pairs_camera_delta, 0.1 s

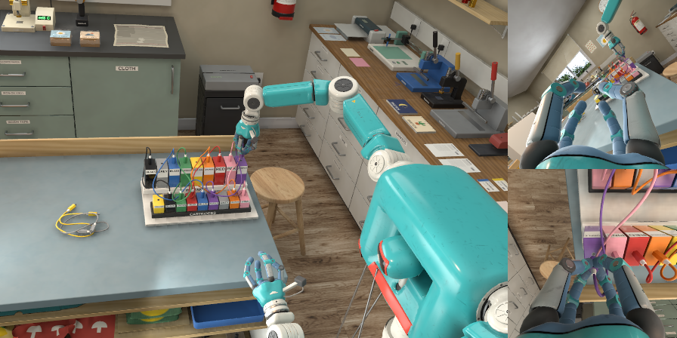R -36 -65 1795, -17 79 59, -84 -43 33, 5, tips 0 -6 122, 8 0 122, 0 12 123, -10 0 123. L 15 238 1325, -28 -76 59, 94 -9 32, 30, tips 0 22 123, 22 0 123, 0 -22 123, -22 0 123. Base. Camera 1123, 12 -82 -56

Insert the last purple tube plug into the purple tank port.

R: position x=-3 y=+7 z=+5 rotation rx=-0.1 ry=+0.0 rz=+0.0 grip=-5 thumb thumb_x=+0 thumb_y=+24 thumb_z=-19 index index_x=-33 index_y=+0 index_z=-30 middle middle_x=+0 middle_y=-37 middle_z=-32 ring ring_x=+35 ring_y=+0 ring_z=-32 | L: position x=+0 y=+0 z=+0 grip=-1 thumb thumb_x=+0 thumb_y=+0 thumb_z=+0 index index_x=+0 index_y=+0 index_z=+0 middle middle_x=+0 middle_y=+1 middle_z=+0 ring ring_x=+0 ring_y=+0 ring_z=+1 | base forward=+0 left=+0 turn_left=+0.0
